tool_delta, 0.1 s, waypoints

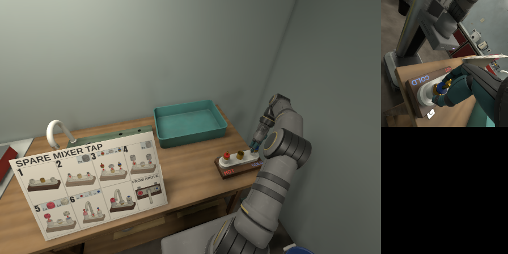R 295 562 466, 0 100 -1, -75 0 -66, 24, tips 13 14 105, 13 64 106, 5 37 63. Base. Camera 657, 0 68 73, 100 0 0

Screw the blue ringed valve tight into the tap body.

R500500501500500478501t500499500i500500500m500500500 B500499500
